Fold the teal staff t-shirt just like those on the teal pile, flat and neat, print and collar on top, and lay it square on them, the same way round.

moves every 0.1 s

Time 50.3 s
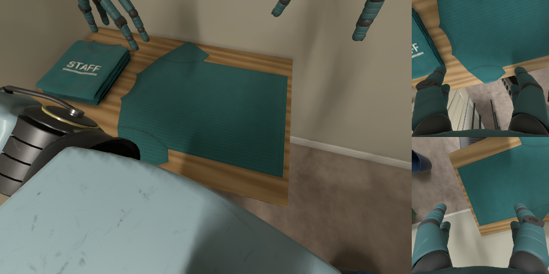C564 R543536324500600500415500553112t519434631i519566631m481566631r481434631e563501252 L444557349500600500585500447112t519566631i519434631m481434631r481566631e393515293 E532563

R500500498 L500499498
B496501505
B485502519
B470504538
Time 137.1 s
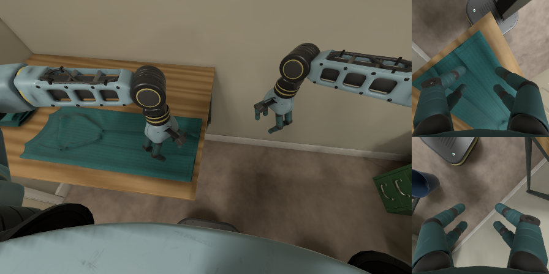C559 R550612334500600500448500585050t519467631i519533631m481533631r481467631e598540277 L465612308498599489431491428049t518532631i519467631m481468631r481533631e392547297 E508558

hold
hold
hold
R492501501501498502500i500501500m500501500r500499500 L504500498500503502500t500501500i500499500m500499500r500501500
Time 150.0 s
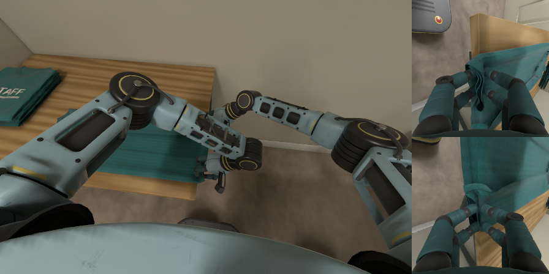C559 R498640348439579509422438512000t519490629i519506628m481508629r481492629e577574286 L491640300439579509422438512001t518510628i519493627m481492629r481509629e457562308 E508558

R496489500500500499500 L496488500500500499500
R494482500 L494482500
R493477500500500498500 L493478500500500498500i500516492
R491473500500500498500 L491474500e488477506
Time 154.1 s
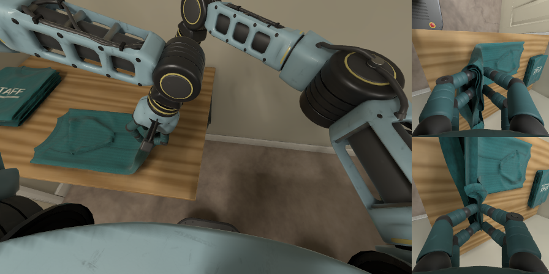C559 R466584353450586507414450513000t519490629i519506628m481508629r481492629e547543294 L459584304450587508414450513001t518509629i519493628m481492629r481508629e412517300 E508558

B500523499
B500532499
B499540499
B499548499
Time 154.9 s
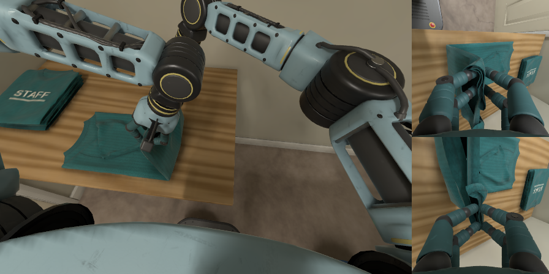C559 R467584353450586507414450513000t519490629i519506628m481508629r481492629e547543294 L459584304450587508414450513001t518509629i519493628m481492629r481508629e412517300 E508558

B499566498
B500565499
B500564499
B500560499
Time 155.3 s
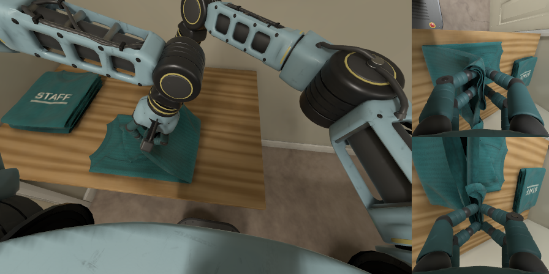C559 R467584353451587507414450513000t519490629i519506628m481508629r481492629e545543295 L459584304451587508414450513001t518509629i519493628m481492629r481508629e410517300 E508558

B499555498
B499549499
B499542499
R502498498 B500534499
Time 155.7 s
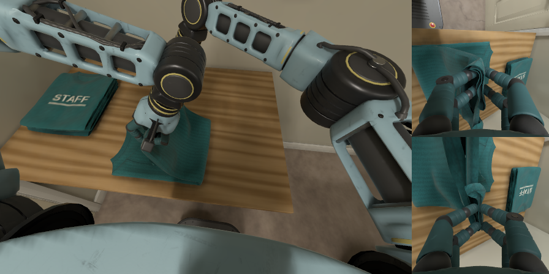C559 R467584353451587507414450513000t519490629i519506628m481508629r481492629e547543294 L460584303451587508414450513001t518509629i519493628m481492629r481508629e412517300 E508558

B500525499
B500516500
hold
hold
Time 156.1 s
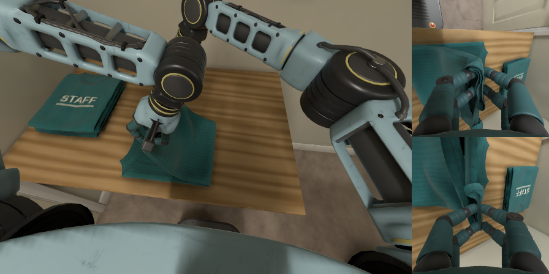C559 R467584353451587507414450513000t519490629i519506628m481508629r481492629e549543294 L460585303451587507414450513001t518509629i519493628m481492629r481508629e414517299 E508558

hold
hold
hold
hold
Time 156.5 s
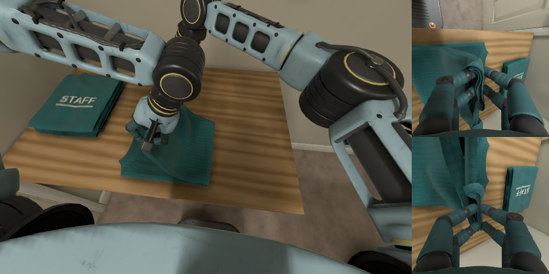C559 R466584353450587507414450513000t519490629i519506628m481508629r481492629e547543294 L459584304450587508414450513001t518509629i519493628m481492629r481508629e413517300 E508558

hold
hold
hold
hold
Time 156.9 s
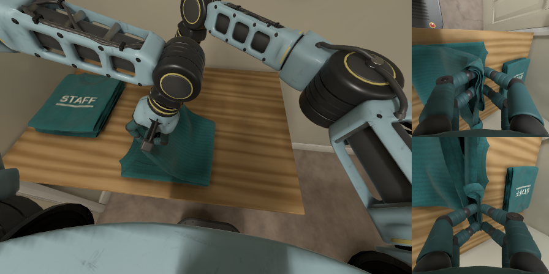C559 R466584353450587507414450513000t519490629i519506628m481508629r481492629e547543294 L459584304451587508414450513001t518509629i519493628m481492629r481508629e413517299 E508558

hold
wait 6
R502499498 L502499498
R503499498 L503499498 B500501500
R505499498 L504499498 B500503500
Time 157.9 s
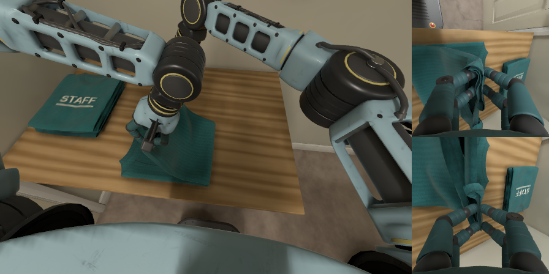C559 R467584353450587507414450513000t519490629i519506628m481508629r481492629e548543294 L459584303451587508414450513001t518509629i519493628m481492629r481508629e413517300 E508558

R506499498 L505500498 B500504500
R506499497 L506500498 B501505500
R508499497 L508500497 B501506500
R510499497 L510499497 B501508500
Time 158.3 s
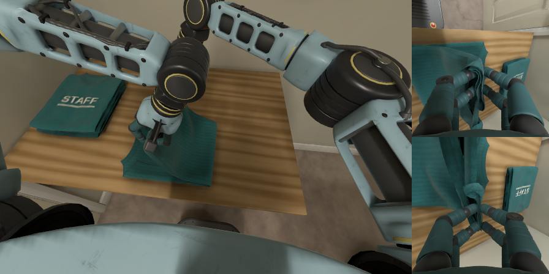C559 R468584352450587507414450513000t519490629i519506628m481508629r481492629e550543294 L461584303451587508414450513001t518509629i519493628m481492629r481508629e415516300 E508558

R511500497 L511499497 B500509500
R512499496 L512499496 B500510501
R513499495 L513499496 B501510501
R515499495 L514499495 B501511500
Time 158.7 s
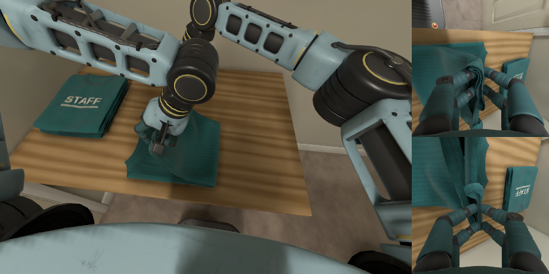C559 R471584352450587507414450513000t519490629i519506628m481508629r481492629e554543295 L464584302450586507415450513001t518509629i519493628m481492629r481508629e418516301 E508558

R516500495 L516500496 B501512500
R517500496 L517500495 B501514500
R517499494 L517500495 B501514501
R518499495 L517500495 B501515500
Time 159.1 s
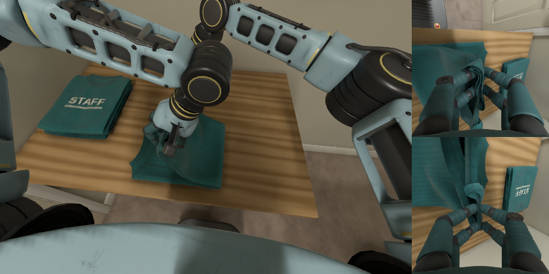C559 R477584350450586507414450513000t519490629i519506628m481508629r481492629e560543294 L469584301450586507415450513001t518509629i519493628m481492629r481508629e424516303 E508558

R520499494 L519500495 B501515500
R521499494 L521499494 B502516500
R521500494e520498496 L521499494e522498502 B502516501
R522500495 L521499494e522498501 B501517501
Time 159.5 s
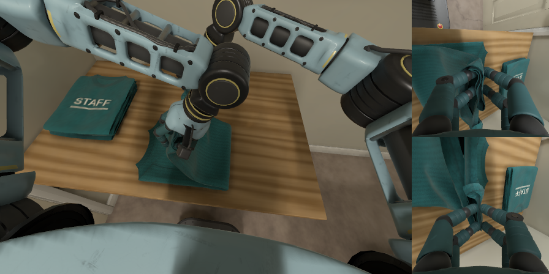C559 R483584349450586507415450513000t519490629i519506628m481508629r481492629e567543293 L476584300450586508415450513001t518509629i519493628m481492629r481508629e430516304 E508558

R522500494 L521500494e522498501 B501518501
R522499493 L522500493 B501518500
R522499493 L522500493 B502518500
R523500494 L523500494 B501518500
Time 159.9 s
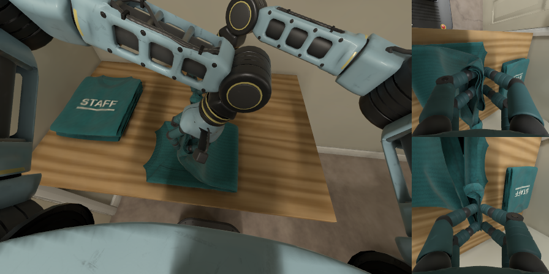C559 R490584347450586507414450513000t519490629i519506628m481508629r481492629e574543291 L483585298450586508415450513001t518509629i519493628m481492629r481508629e438515304 E508558

R524499494 L523499494 B501518501
R523499494 L522499494 B501518501
R523499493 L522499493 B502518501
R522500494 L522500494 B502518500
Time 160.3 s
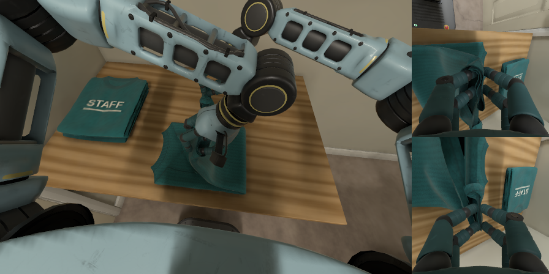C559 R497584346450586507415450513000t519490629i519506628m481508629r481492629e580544289 L490584296450586508415450513001t518509629i519493628m481492629r481508629e444516304 E508558

R522500494 L522500494 B502518500
R522500494 L522500494 B501518500
R522499493 L522500494 B501518501
R521499493 L521500494e521501495 B501517501
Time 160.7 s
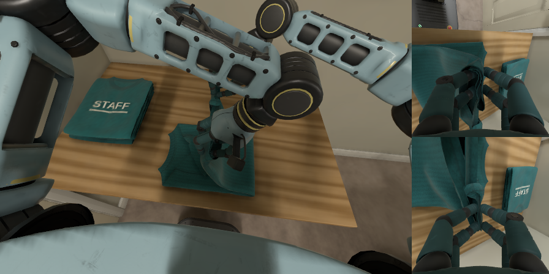C559 R504584344450586507415450513000t519490629i519506628m481508629r481492629e586544286 L497585295450586507415450513001t518509629i519493628m481492629r481508629e451517303 E508558

R520499494e515498491 L520499494 B502516500
R520500495 L520499495 B501516500
R520499496500501500500 L519500495500501499500 B501515500
R518499495 L518500495 B501515501
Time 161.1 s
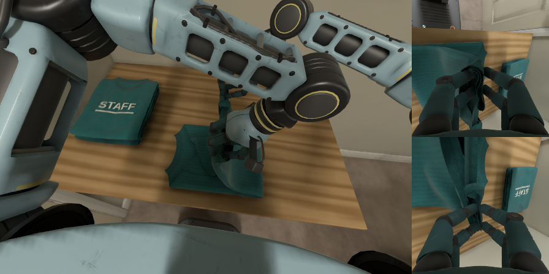C559 R510584342450586507415450513000t519490629i519506628m481508629r481492629e590544283 L503584293450586507415450513001t518509629i519493628m481492629r481508629e457517301 E508558

R516499494 L516500494 B502514501
R516500495 L516499495 B501513500
R515500496 L514499496 B501512500
R515499496 L514499495 B501511500
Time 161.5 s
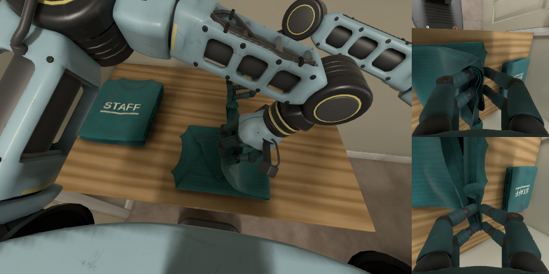C559 R516584341450586508415450514000t519490629i519506628m481508629r481492629e595544280 L508584292451587508414450514001t518509629i519493628m481492629r481508629e462519300 E508558

R513499495 L512500495 B501510500
R511500496 L511500496 B501509500
R510500496 L510500497 B500509501
R509499497 L509500497 B500508501
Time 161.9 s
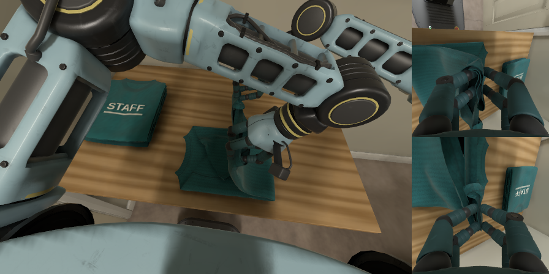C559 R521584340450586508415450514000t519490629i519506628m481508629r481492629e598545278 L513584291451587508414450514001t518509629i519493628m481492629r481508629e466520298 E508558

R507499497 L506500497 B500506500
R505499497 L505499497 B501505500
R505500498 L505499498 B501504500
R503500499
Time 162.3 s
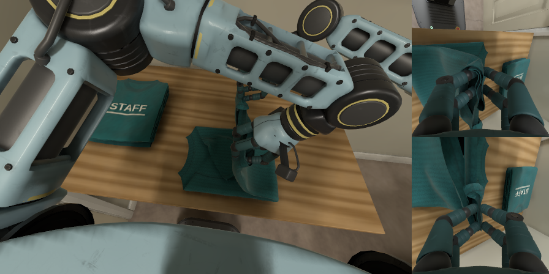C559 R523584339450586508415450514000t519490629i519506628m481508629r481492629e599545277 L515584290451587508414450514001t518509629i519493628m481492629r481508629e468520298 E508558

L501500499
hold
hold
R499499499
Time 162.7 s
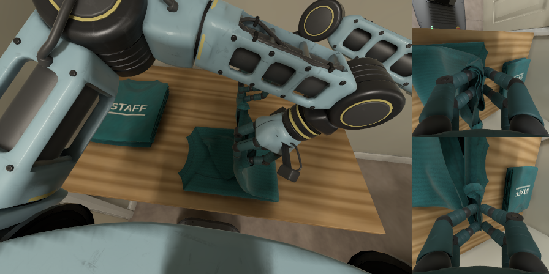C559 R523584339450586507415450514000t519490629i519506628m481508629r481492629e599545277 L516584290451587508414450514001t518509629i519493628m481492629r481508629e469520298 E508558

hold
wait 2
R495504499500500498500 L495504499500500498500
R491508499500500496500 L491508499500500496500
R486514499499500494500 L487514500499500494500
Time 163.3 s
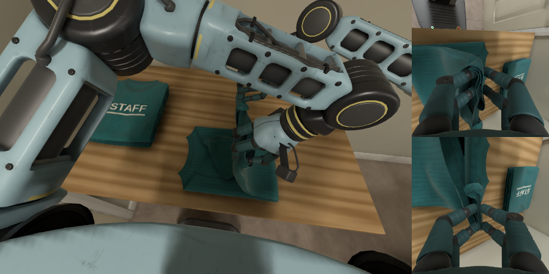C559 R522585339451587507414451514000t519490629i519506628m481508629r481492629e598545278 L515585290452587508414451514001t518509629i519493628m481492629r481508629e467521298 E508558

R483517500499500493500 L484517500499500493500r500480489
R481520500499500492500 L482520500499500492500
R481522500499500491500 L480522500499500491500
R479524500499500490500 L478524500498500490500i500518490
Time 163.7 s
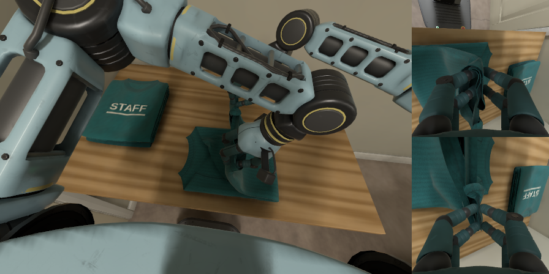C559 R518591340459591506410458514000t519490629i519506628m481508629r481492629e593545281 L510591291459591507410459514001t518509629i519493628m481492629r481508629e460522302 E508558

R477526499499500489500 L477525500498500489500
R475527500499500488500 L475527500498500488500e463506512
R474528500499500488500 L474528500498499488500
R474529500499500487500 L474529499498499488500
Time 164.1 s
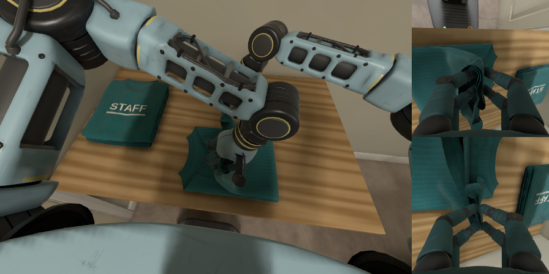C559 R511600340470595504406470515000t519489629i519505628m481508629r481492629e585546287 L503600291471596505406471515001t518509629i519493628m481492629r481508629e449524306 E508558

R473530500499500487500e458501517 L473530499498499488500
R473530500499500487500 L474530500498500488500
R473530500499500488500 L473531500498500487500
R474530500499500488500 L474530500498500487500
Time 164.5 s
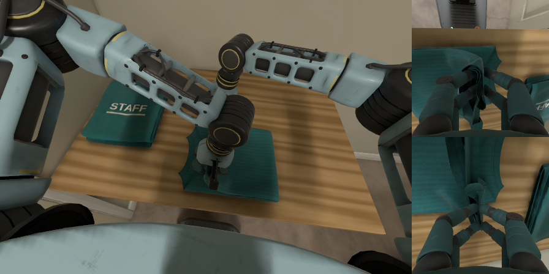C559 R503610340484599502403484515000t519489629i519505628m481508629r481493629e572547292 L496610292484599503403484515001t518509629i519492628m481491629r481508629e436527309 E508558

R475530499499500488500 L474530500498500488500
R475530499499500488500 L475529500498500488500e458513497
R476529500499500488500 L476528500498500489500e460514495
R477527500499500489500 L478526499499500489500
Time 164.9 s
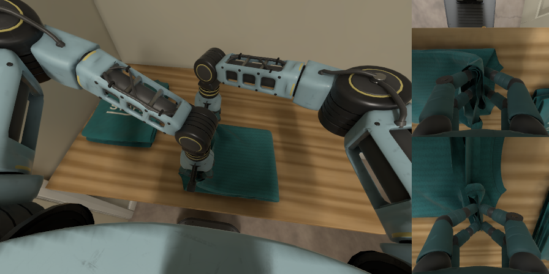C559 R496619341497600500401497515000t519489629i519505628m481508629r481493629e557550295 L488620292497600500401497515001t518509629i519492628m481491629r481507629e423532309 E508558

R478525499499500490500 L479525499499500490500
R480522499499500491500 L481523499499500491500
R482521499500500491500 L482521499499500492500t500488495
R485518500500499492500 L485518499499500492500
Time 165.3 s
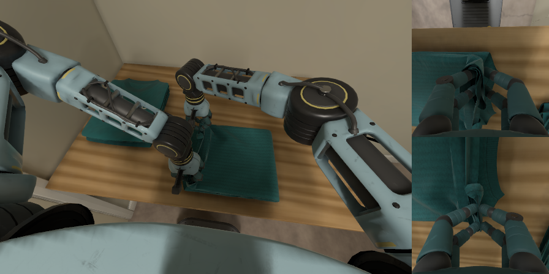C559 R489627341508600498401508515000t519489629i519505628m481508629r481492629e542555293 L482627292508600499401508515001t518509629i519492628m481491629r481507629e411537306 E508558

R487515499500500493500 L487515500499500493500e473516489
R492510499 L492510499i500519490e481514492
hold
L499502499
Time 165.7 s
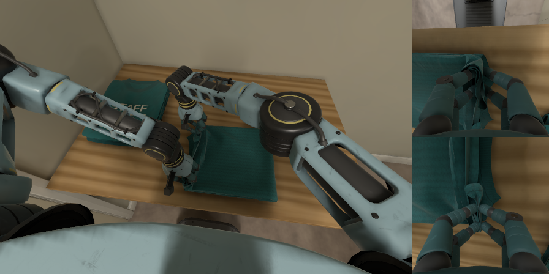C559 R486632341514599497402514515000t519489629i519505628m481508629r481492629e532559290 L479632292514599498402514515001t518509629i519492629m481491629r481507629e405542304 E508558

Lm500521489
Lr500480489
hold
R500499498
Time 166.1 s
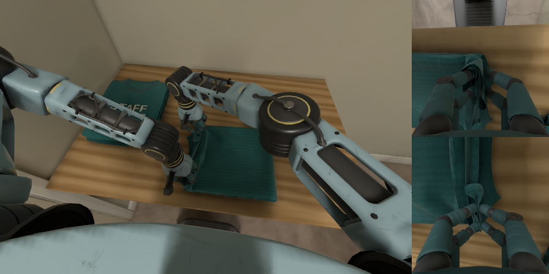C559 R486632342514599498402514515000t519489629i519505628m481508629r481492629e531559290 L478632293514599498402514515001t518509629i519492629m481491629r481507629e404542304 E508558

hold
hold
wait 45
R501501499500499501500 L500502499500500501500
R500504499500499502500 L500504499501500502500
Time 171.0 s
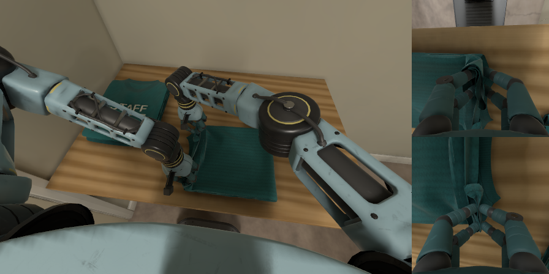C559 R486632341514599498402514515000t519489629i519505628m481508629r481492629e531559290 L478632293514599498402514515001t518509629i519492629m481491629r481507629e404542304 E508558

R499506499501500503500 L499507499501500503500
R499506499501500503500 L499507499501500503500
R498505499501500503500 L497505499500500503500
R497503499500500503500m500480490 L496503499500500503500
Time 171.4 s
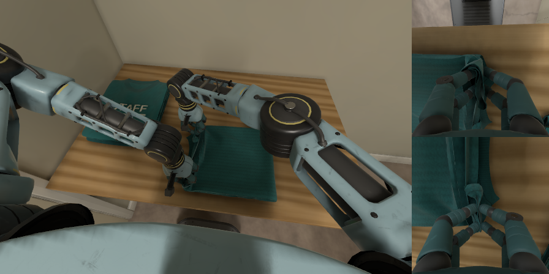C559 R485634342511599499402511515000t519489629i519505628m481508629r481492629e532560290 L478634293511599498402511515001t518509629i519492629m481491629r481507629e406543305 E508558

R496501499500500503500t500509496i500488494m500486493r500514493 L495501499501500504500t500492496i500514493m500515492r500486493
R496500499500500503500t500501500i500501500m500499499r500501499 L496501500501500504500t500501500i500501499m500502498r500499499
R496500499501500504500t500495502i500510503m500508502r500492502 L496500500t500507502i500493502m500493501r500508502
R496500499501500504500t500491502i500515503m500512502r500488502 L496500500500500503500t500511502i500488502m500489501r500512502
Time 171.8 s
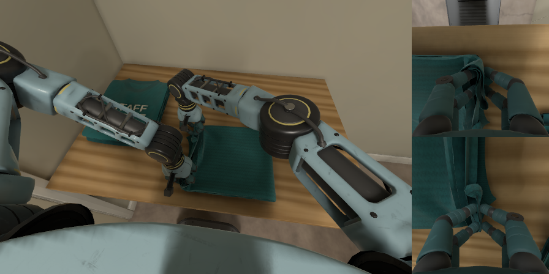C559 R484634342508600498401508515001t519489629i519506628m481508629r481492629e532561290 L476634293508600499401508515002t518510629i519492629m481491629r481508629e407543305 E508558

R496500499501500504500t500490502i500515503m500513502r500487502 L496500500500500503500t500510502i500487503m500488502r500513502
R496500499i500509501m500508501r500491501 L496500499501500504500t500507501i500491501
R496500499500500503500t500496500i500505500m500505500 L496500499501500504500t500504500i500494500
R496500499501500503500 L495500499501500504500i500497500
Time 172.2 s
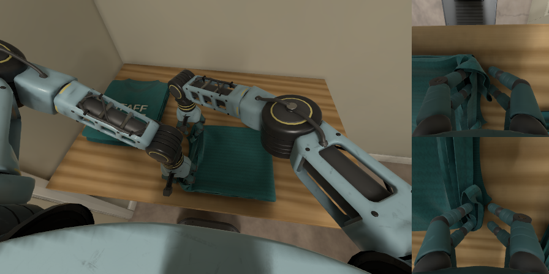C559 R482635342505600499401505515025t519479631i519520631m481520631r481480631e533561290 L475635293504600499401504515025t518521631i519480631m481480631r481521631e407542305 E508558

R494499500501500504500 L494500500501500504500
R493499500501500505500i500501500m500501500r500499500 L492500500501500504500m500499500e499502499
R491499500501500506500 L491500501501500505500e498503499
R491500500501500506500 L490500501501500505500
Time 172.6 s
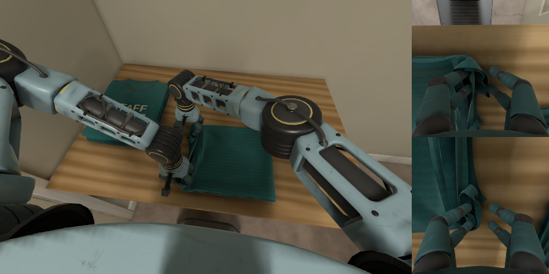C559 R480635342500600500401500515028t519478631i519522631m481522631r481478631e533561290 L472635293500600500401500515028t518522631i519478631m481478631r481522631e407542305 E508558

R490500500501500506500 L490500501500500506500
R490499500501500505500 L490500500501500506500r500501500
R490499500501500505500 L490500500501500506500
R491499500501500505500 L490500500501500505500e498503499
